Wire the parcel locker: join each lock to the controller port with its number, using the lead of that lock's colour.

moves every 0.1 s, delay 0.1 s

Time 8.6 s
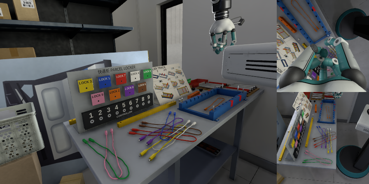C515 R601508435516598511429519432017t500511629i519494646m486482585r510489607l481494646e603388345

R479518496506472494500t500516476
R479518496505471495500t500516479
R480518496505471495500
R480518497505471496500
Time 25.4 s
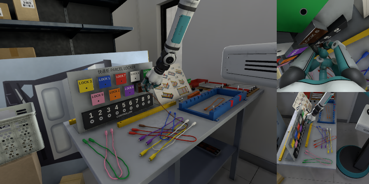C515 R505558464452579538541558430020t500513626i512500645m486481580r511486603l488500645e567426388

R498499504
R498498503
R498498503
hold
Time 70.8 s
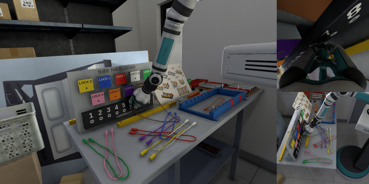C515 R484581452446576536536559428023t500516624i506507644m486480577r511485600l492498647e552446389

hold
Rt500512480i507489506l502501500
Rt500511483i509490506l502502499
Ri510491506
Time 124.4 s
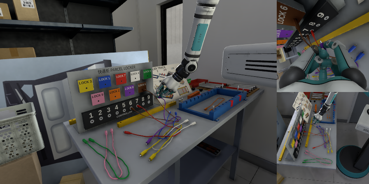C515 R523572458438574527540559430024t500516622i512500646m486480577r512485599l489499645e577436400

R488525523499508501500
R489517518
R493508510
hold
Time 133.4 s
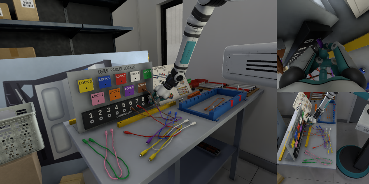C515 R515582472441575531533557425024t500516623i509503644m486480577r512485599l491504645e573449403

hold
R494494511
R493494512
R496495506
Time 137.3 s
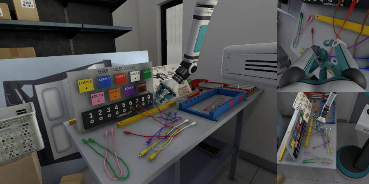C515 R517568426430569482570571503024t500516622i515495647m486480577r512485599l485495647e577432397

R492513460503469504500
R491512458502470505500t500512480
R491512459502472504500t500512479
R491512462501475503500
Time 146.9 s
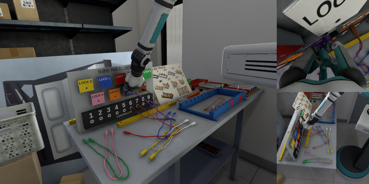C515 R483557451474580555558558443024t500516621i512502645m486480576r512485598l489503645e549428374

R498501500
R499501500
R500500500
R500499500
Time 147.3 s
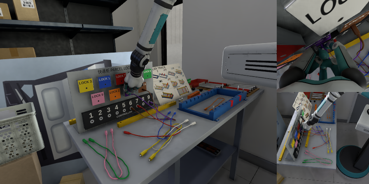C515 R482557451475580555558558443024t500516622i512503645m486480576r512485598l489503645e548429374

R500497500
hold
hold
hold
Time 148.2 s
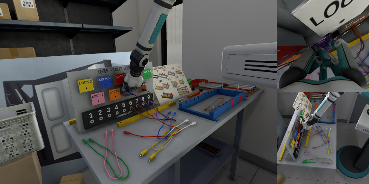C515 R482557451474580555558558443024t500516622i519500645m486480576r512485598l482500644e548428374

Rt500511483i497496502l502497502
Ri496497501l504498501
hold
Rt500511482i498499500l502499500
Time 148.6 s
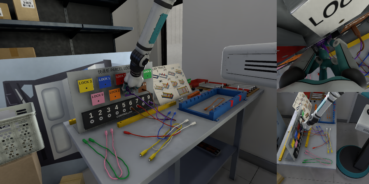C515 R482557451474580555558558443024t500516623i517496647m486480576r512485599l483496646e548428374

Rt500512480
Rt500512479
hold
R502499499t500511483l501500500
R505501495501500500500
R508503491
R510503489501500501500t500511481
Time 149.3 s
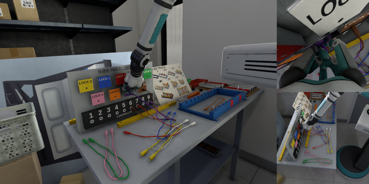C515 R482557451474579555558558443024t500516623i515495647m486480576r512485599l484495646e548428374

R510503489
R510504489501500501500t500512479
R509504490502500501500
Rt500511482
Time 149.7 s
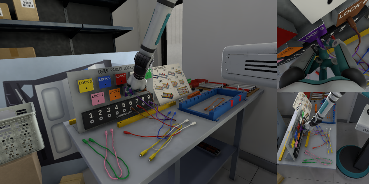C515 R487559446473578557557560444024t500516621i515495647m486480576r512485598l485495646e549426373

R503499497t500511483
R502499499
hold
R501499499t500512480i492502499l508502499
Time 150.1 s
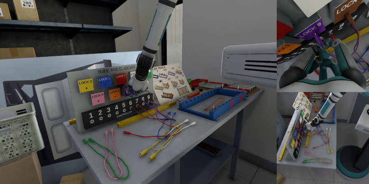C515 R487560445473577557557561445024t500516623i515495647m486480576r512485598l485495646e549426373

Rt500512479
Ri492503499l508502499
Rt500511482i494502498
Rt500511483i491503497l506502499
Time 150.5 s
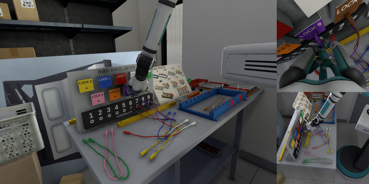C515 R487560445473577557557561445024t500516622i510497647m486480576r512485598l491497646e549426373

Ri488503495l509502497
Ri486504493l511503495
Rt500512480i484503489l513502492
Rt500512479i485502491
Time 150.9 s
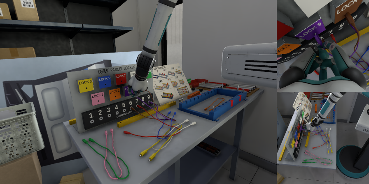C515 R487560445473577557557561445024t500516622i509499648m486480576r512485598l492499647e549426373

Ri486500491l513499492
hold
hold
R500496501
R498494503
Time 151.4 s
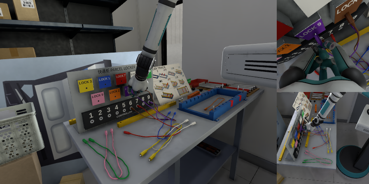C515 R487560445473578557557561445024t500516622i509498647m486480576r512485598l492498647e549426373

R497492505
R495492506
R494493508
R494495508t500511482i496495498l503495499
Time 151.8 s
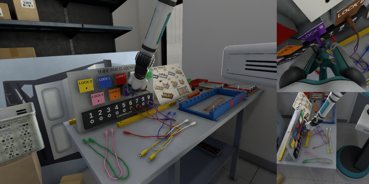C515 R486558446473578557557560444024t500516622i509502646m486480576r512485598l492502646e549426373

R494495509t500511483i493492498l505491499
R493494510i491489497l506488499
R494496508i489490496l508489498
R493494510t500512480i488490495l509489497
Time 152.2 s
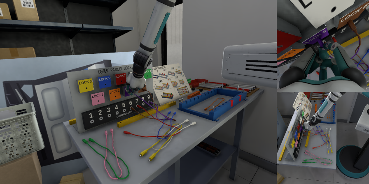C515 R484557448474578556557560444024t500516623i509503646m486480576r512485598l491503646e549427373

R493494510t500512479i487490495l510489497
hold
hold
R493495510
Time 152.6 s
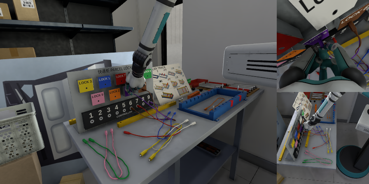C515 R484557449474578556558559444024t500516621i509505645m486480576r512485598l491505645e548427373

R492495511
R496497506
R501499501
R503500498
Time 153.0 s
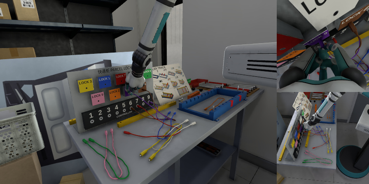C515 R484556449474578556558560444024t500516623i509506645m486480576r512485598l491506645e548427373

R504501496
R505502495
R506504494
R504503495500499501500t500511482i496503497l504503497
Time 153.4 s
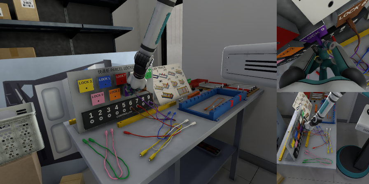C515 R486558447473578557557560444024t500516622i509496647m486480576r512485598l491495647e549426373

Ri494509495l507509494
Rt500512480i491514492l510515491
Rt500512479i488515490l513515489
Rt500508490i493510493r500498497l507510493
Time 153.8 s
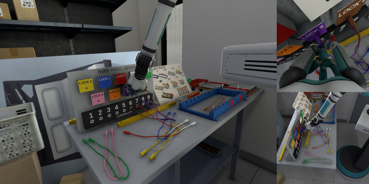C515 R486559446472577557557561445024t500516623i509499646m486480576r512485598l491499646e549426373

Rt500511483i509500501r500498495l491501501
R504500497i507495501l492496501
Ri506491501l493493501
Ri504492502l496492502
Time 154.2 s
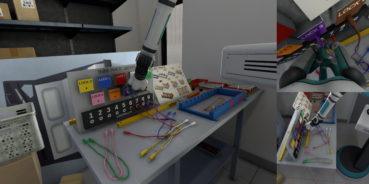C515 R487559446472578557557561445024t500516623i513503645m485480577r512485599l487503645e549426373

Rt500512481i502496501l499495501
Rt500512480i501498501
Rt500512478
Rt500512479i499500500
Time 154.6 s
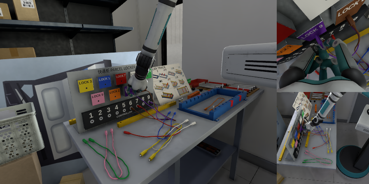C515 R487559446472578557557561445024t500516622i516495647m485480577r512485598l484495646e549426373

Rt500511482
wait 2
R506489489
R511479480500499499500t500512480
R509480479502493497500t500512479
R505487483503486494500
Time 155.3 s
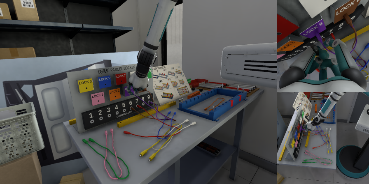C515 R489554442472578557558560445024t500516623i515495647m485480576r512485598l484495646e551421370

R500492486503480490500t500511483
R497494487504475488500
R496497486506473488500
R496499487506472488500t500512481
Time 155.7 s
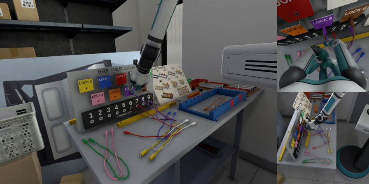C515 R488550434466579552581552474024t500516623i515495647m485480577r512485599l484495646e554415367

R495500488506472488500
R495500489506472488500t500512479
R495501489507473488500t500512480
R496501490507473488500t500511483
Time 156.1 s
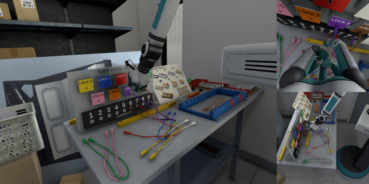C515 R486551429460581544592536517024t500516622i515495647m485480577r512485599l484495646e555415366

R496501490507472488500
R495501491508472488500
R495502491508473488500t500511481
R495502491508473488500
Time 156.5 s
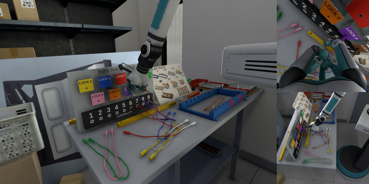C515 R484552425458583538583518553024t500516623i515495647m485480577r512485599l484495646e554415366

R496502491508473488500t500512479
R496501492509473489500
R495501492509473489500t500511483
R495502491509473488500
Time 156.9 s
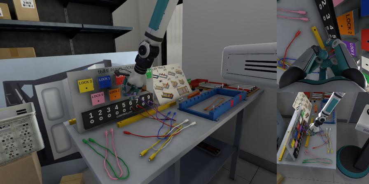C515 R481553421459585532555495583024t500516622i515495647m485480576r512485598l484495646e553416366

R495502491509473488500
R495501491510473488500t500511482
R495501491510473488500t500512480
R496502491510473488500t500512479
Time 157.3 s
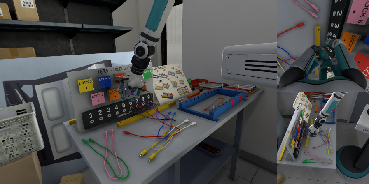C515 R479555418462588528514475596024t500516623i515495647m485480576r512485598l484495646e551417365

R496502491511473488500
R495501491511473488500t500511483
R495501491511473488500
R496502491511473488500
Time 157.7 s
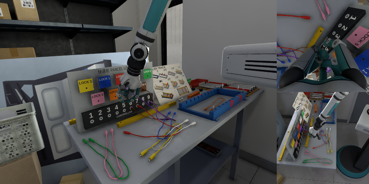C515 R477556414467590529468461586024t500516622i515495647m485480577r512485598l484495646e549418362

R496502490511473488500t500511481
R496501490511473488500
R496501490511474488500t500512479
R495502490511474488500
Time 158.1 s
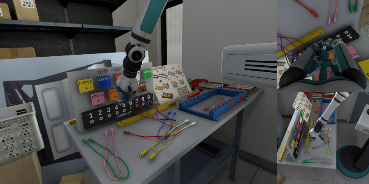C515 R475557410471590531430457557024t500516623i515495647m485480576r512485598l484495646e546419360

R496502490511474488500t500511483
R496502490512473488500
R497502490512474488500
R497502490512474488500t500512482
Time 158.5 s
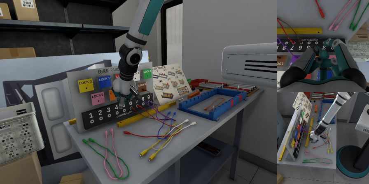C515 R472559406473589536407466516024t500516622i515495647m485480577r512485598l484495646e543420356

R497502490512474487500t500512480
R497502489512474487500
R497502490512474488500
R497502489512474488500t500511483
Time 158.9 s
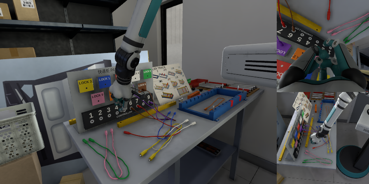C515 R470560402474587542405485472024t500516622i515495647m485480577r512485599l484495646e540421353

R498502489512474488500
R498502489513474488500
R498503490513474488500t500511482
R497503489513474488500t500512480
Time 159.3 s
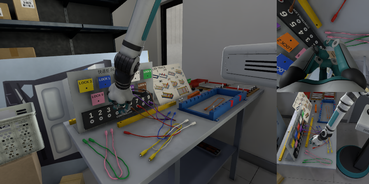C515 R469561398471583548424511436024t500516623i515495647m485480577r512485599l484495646e538422349

R497502489513474488500t500512479
R497502489513474489500
R498502489513474489500t500511483
R498502490513474489500
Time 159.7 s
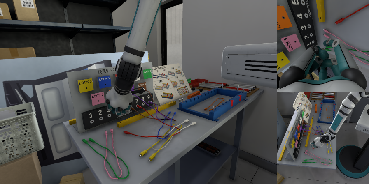C515 R467563393465578552459537417024t500516622i515495647m485480577r512485599l484495646e536424346

R497503489513474489500
R497503488514474490500t500511481
R497503488514473490500
R496503488514473490500t500512479
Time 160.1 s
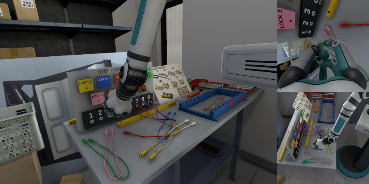C515 R465564388456573552501558419024t500516623i515495647m485480576r512485599l484495646e534426344

R495503487514473491500
R495503486513474492500t500511483
R495503486512475493500
R494503485511477495500
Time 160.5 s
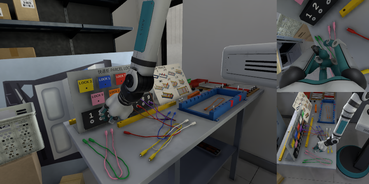C515 R462566382446569547540571442024t500516622i515495647m485480576r512485598l484495646e533427344

R493503483508485497500t500511482
R492503483504493498500t500512480
R495502489t500512479
R499500496
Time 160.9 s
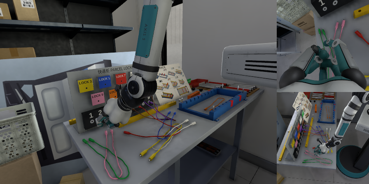C515 R459568375439567542556574462024t500516623i515495647m485480576r512485598l484495646e531429341

Rt500511483
hold
hold
Rt500511481
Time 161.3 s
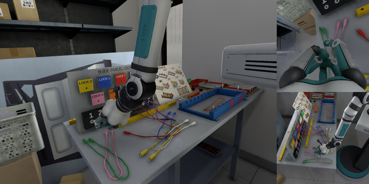C515 R458568374439567542556574462024t500516623i515495647m485480577r512485599l484495646e531430341

B502496500
Rt500512479 B506486500
B512473500
Rt500511483 B517460500
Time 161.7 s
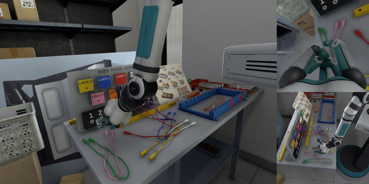C515 R461568376439567542556574463024t500516622i515495647m485480576r512485598l484495646e533430343

B521452500
B522450500
Rt500512482 B520454500
Rt500512480 B516461500
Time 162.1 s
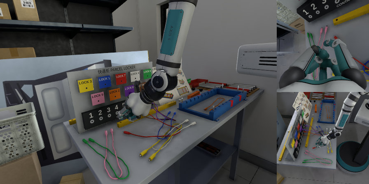C515 R480567391439567542555574462024t500516623i515495647m485480576r512485598l484495646e550429356

B512473500
B506487500
Rt500511483
hold
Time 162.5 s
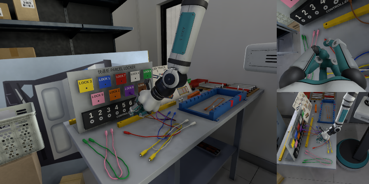C515 R489568398439567542556574462024t500516622i515495647m485480577r512485599l484495646e561430364

hold
Rt500511482
Rt500512480
Rt500512479
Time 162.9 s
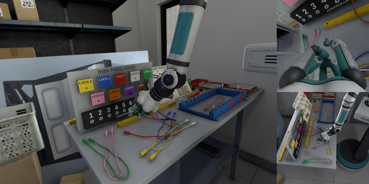C515 R488568397439567542556574462024t500516623i515495647m485480576r512485599l484495646e561430364

hold
Rt500511483
hold
hold
R501511500t500511482
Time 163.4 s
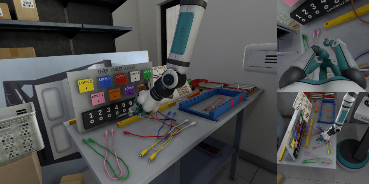C515 R488568397439567542556574462024t500516623i515495647m485480577r512485599l484495646e561430364

R501527500t500512480
R501533500t500512479
R501530499
R501520499500499501500t500511483
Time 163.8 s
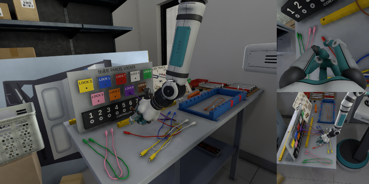C515 R488579398439567542556574462024t500516622i515495647m485480577r512485599l484495646e556438365

hold
hold
Rt500511481
hold
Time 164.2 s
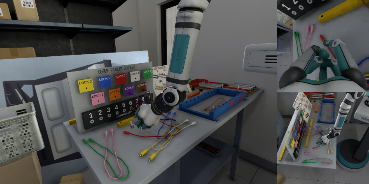C515 R488583397438567541555574463024t500516623i515495647m485480577r512485599l484495646e554443366

R498501501t500512479
R490508507500497500500
R483515512500495500500t500511483
R481519513500495500500
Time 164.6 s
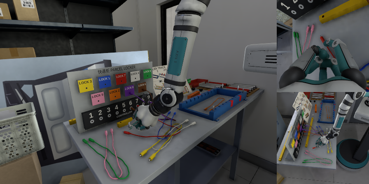C515 R484586399437567539557574464024t500516622i515495647m485480576r512485598l484495646e554445367

R483520511500495500500
R489517506t500511482
R496512502t500512481
Rt500512479
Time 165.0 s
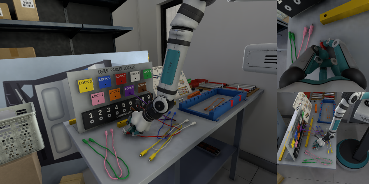C515 R477595403435567536559574467024t500516623i515495647m485480576r512485598l484495646e552456371

R501500500
Rt500511483
Rt500511483
hold
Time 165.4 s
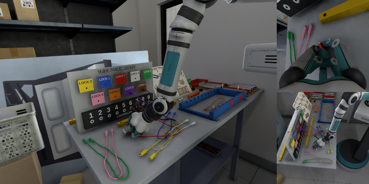C515 R477595403435567536559574467024t500516622i515495647m485480576r512485598l484495646e552457371

R501500500t500511482
R501501500t500512481
Rt500512479
Rt500512480m502503516
Rt500512483
hold
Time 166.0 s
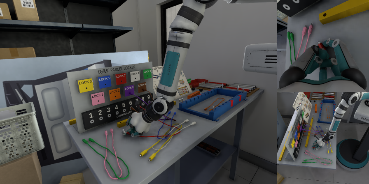C515 R477595403435567536559574467024t500516621i515495647m485480576r512485598l484495646e552457371

Ri488504496l511503497
Rt500511482i486504494l513504495
Rt500512481i486504493l514504494
Rt500512480i483505489l516505490
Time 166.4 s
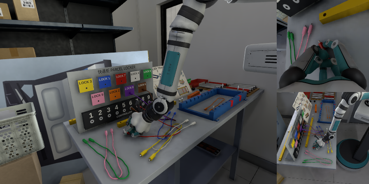C515 R477595403435567536559574467024t500516622i512497646m485480576r512485598l487496647e552457371

Rt500512480l516504490
Rt500511483i484504489
Ri484503490
hold
